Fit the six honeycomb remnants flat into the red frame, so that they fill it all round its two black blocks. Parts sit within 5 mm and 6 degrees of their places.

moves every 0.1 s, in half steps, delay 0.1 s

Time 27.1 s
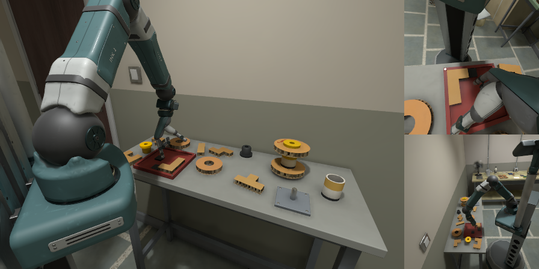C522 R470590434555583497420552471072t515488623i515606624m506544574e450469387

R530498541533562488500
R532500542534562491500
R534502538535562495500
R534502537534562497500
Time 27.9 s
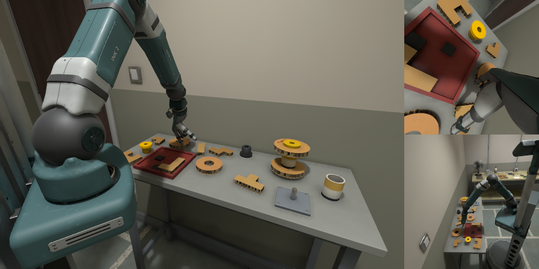C522 R484591451553583484446548569072t515488623i515606624m506544574e455468384

R542510529539558510500
R543514527541556511500
R541520522540552513500
R540526519538548514500
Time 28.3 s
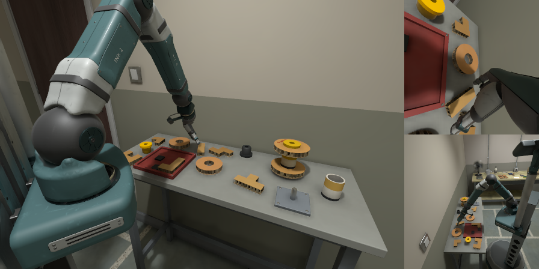C522 R493593457540591488480521596072t515488623i515606624m506544574e459470385

R528528512528532510500
R515526506515516505500
R506516502506506502500
R502506501502502501500
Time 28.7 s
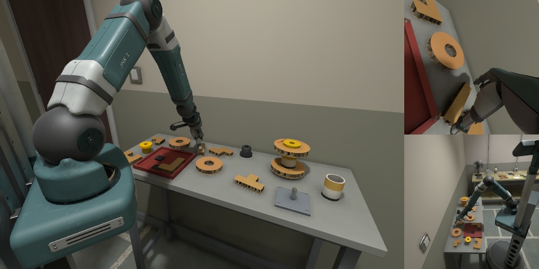C522 R498599461531595499505500600072t515488623i515606624m506544574e464474388

R501502498
hold
hold
Rt500497499i501504499m500501505
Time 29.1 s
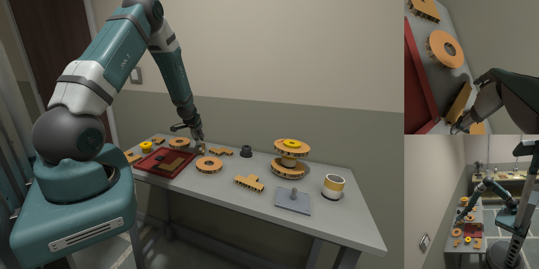C522 R498600461531595499506499600072t515488623i515606624m506544574e464475389

Rt499489495i503512494m499510522
Rt499482490i504518489m497545540
Rt501481487i505519487m498577530
Rt498487489i503514488m499575509
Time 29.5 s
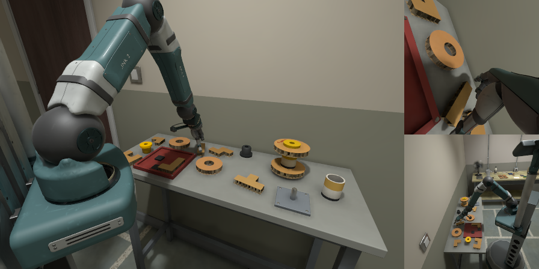C522 R498600461531595499506499600096t515474617i518619617m505567609e464475389

Rt500492492i502508492
Rm500518493
hold
R500502500t501503503i500493506m500495505
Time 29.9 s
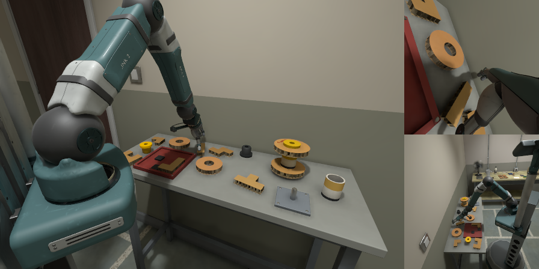C522 R498600461531595499506499600096t515464607i521630607m504630609e464475389

R500512500t500512509i500488510m500488510
R500522500t500512509i500487510m500487510
R500526500t500510507i500494504m500494504
R500524500t500506504i500490506m500490506
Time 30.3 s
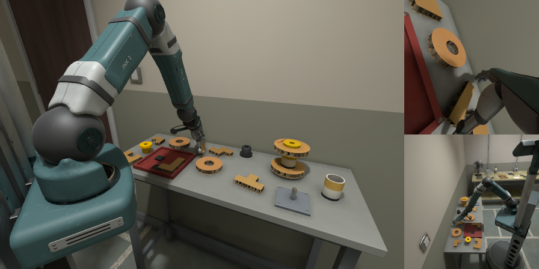C522 R498603461531595499506499600096t515474615i521618617m504619618e465476390

R500514500t500504502i500488507m500488507
Rt500504502i500488507m500488506
Rt500505503i500494503m500495503
Rt500507504i500497501m500497501
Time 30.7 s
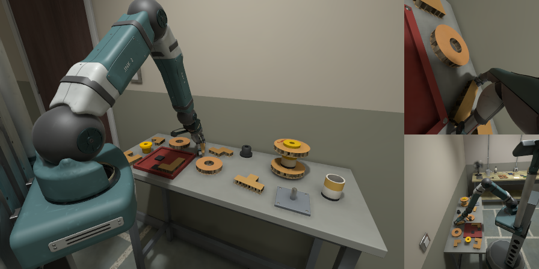C522 R498605461531595499506499600096t515481619i521606624m504607625e465479392

Rt500507504
Rt500503501i500498501m500497500
Rt500501499i500495502m500496500
Ri500493502
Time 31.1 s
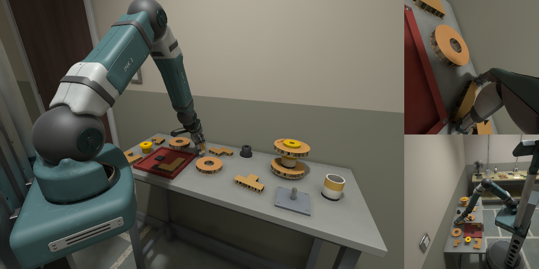C522 R498605461531595499506499600096t515485622i521606624m504604625e465479392

R500500504501508507500t500503500i500492502m500496500
R502500510501516513500t500505502i500495502
R506500516502526520500t501506502
R507500520506534527500
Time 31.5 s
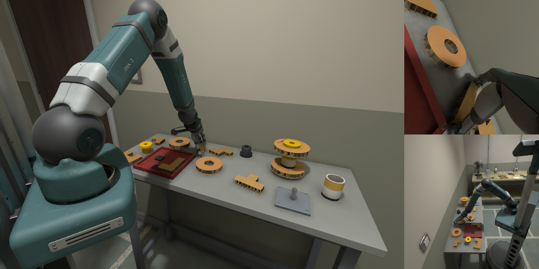C522 R498605463524597498514499599096t515484621i521602625m504601625e466479392

R507498520507538529500
R506498516510540528500t499503501i500494502
R506500511512540527500
R505502509513540525500
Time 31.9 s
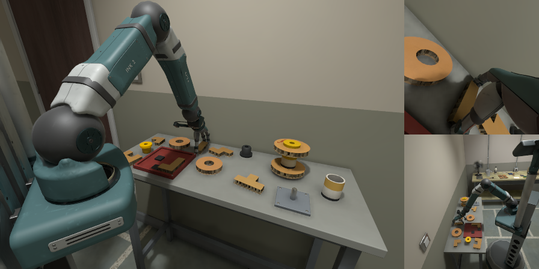C522 R499605467502600501542499591096t516485621i521604625m504602625e467480393

R504502506515540526500
R504500502516538524500
R504500500514530519500
R503500499512520514500i499497501
